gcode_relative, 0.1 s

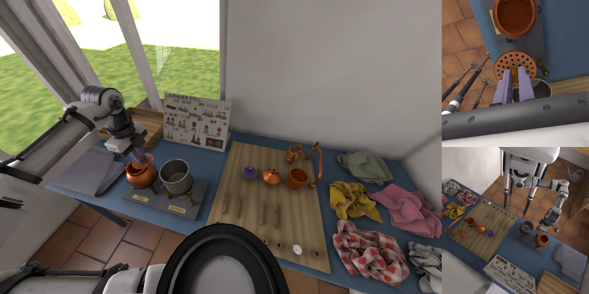R 570 294 288, -1 -1 -100, 97 -25 0, 11. Base. Camera 249 2 701, 68 2 -74, 3 -100 0

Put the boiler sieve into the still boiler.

G91 G1 X1.4 Y21.2 Z-8.8 A0.0 B0.0 C0.0 S0.0
